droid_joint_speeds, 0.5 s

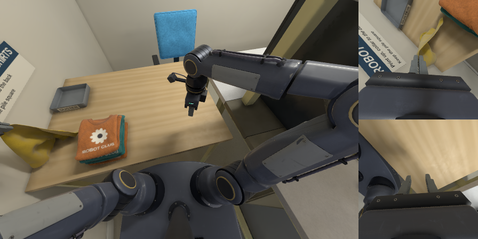R joints -18 12 18 105 -20 77 -27, 348 -88 163, 0 0 -100, 94 -34 0, 38. L joints 35 -19 -10 99 -15 56 -94, 273 548 239, 37 33 -87, -65 -58 -49, 2. Torso joints 386. Base. Head -5 58. Camera 40 -5 585, 53 -5 -85, -9 -100 0

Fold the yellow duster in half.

[0.00, 0.00, 0.00, 0.00, 0.00, 0.00, 0.00, 0.65, -0.05, -0.09, 0.23, -0.24, -0.11, -0.16, 0.20, 1.00, 0.000, 0.000, 0.000, 0.000, 0.00, 0.00]
